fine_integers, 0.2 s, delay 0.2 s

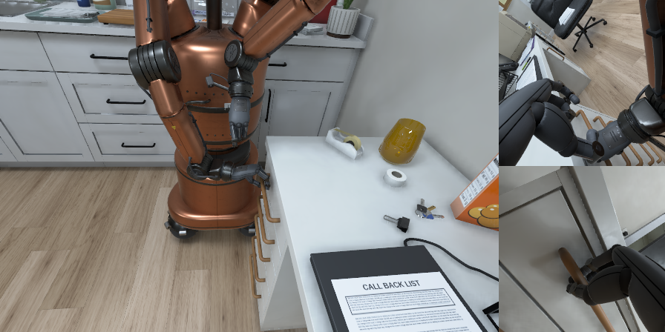R 375 164 639, 25 69 -67, 0 70 72, 0, tips 13 31 104, 18 41 104, 4 38 103, -11 47 100. L 363 59 802, -1 -2 -100, -100 2 1, 29, tips 13 -11 91, 13 -68 91, 5 -36 62, -9 -34 55. Camera 912 29 1179, -76 11 -65, 8 99 7
37467,16391,63855,1432,26727,11308,0,1289,3124,10420,1772,4100,10428,355,3763,10326,-1095,4702,10034,36295,5879,80235,21915,-22249,167,2872,1276,-1079,9060,1301,-6801,9121,529,-3621,6196,-875,-3390,5489

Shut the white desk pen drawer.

37268,16083,64202,1440,26763,11245,2995,1283,1221,10330,1767,5810,10499,300,5429,10369,-1095,5969,10148,36283,5852,80234,21896,-22269,175,2868,1271,-1075,9057,1295,-6814,9124,531,-3622,6206,-877,-3389,5499
